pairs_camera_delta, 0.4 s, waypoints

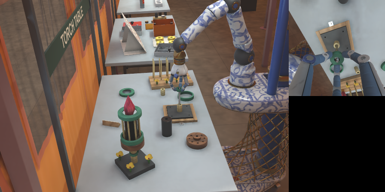R 192 -44 1716, 5 87 49, -69 -33 65, 32, tips 0 -22 146, 20 12 146, -23 13 146. Base. Camera 985, -6 -87 -49

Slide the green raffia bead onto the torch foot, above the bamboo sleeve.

position x=+3 y=+48 z=+25 rotation rx=-0.1 ry=-0.1 rz=+0.1 grip=-15 thumb thumb_x=+0 thumb_y=+11 thumb_z=-4 index index_x=-13 index_y=-8 index_z=-6 middle middle_x=+14 middle_y=-8 middle_z=-6 | base forward=+0 left=+0 turn_left=+0.0
